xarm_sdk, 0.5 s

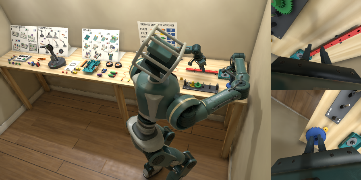R 574 -50 111, -1 -1 -100, 6 100 -1, 14. L 564 230 73, 31 -7 -95, 23 97 1, 30. Base. Camera -378 -743 1067, 26 71 -66, 88 -45 -14
right.set_servo_cartesian([573.6, -49.5, 110.7, -179.7, -0.5, 176.3])
right.set_gripper_position(106)
left.set_servo_cartesian([564.4, 230.4, 73.5, 179.6, 18.3, 166.7])
left.set_gripper_position(233)
base.move(0.0, 0.0, 0.0)

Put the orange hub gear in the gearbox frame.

right.set_servo_cartesian([573.5, -49.5, 110.9, -179.6, -0.5, 176.3])
right.set_gripper_position(56)
left.set_servo_cartesian([444.4, 309.3, 70.4, 180.0, 12.5, 166.9])
base.move(-0.1, 0.0, 0.0)
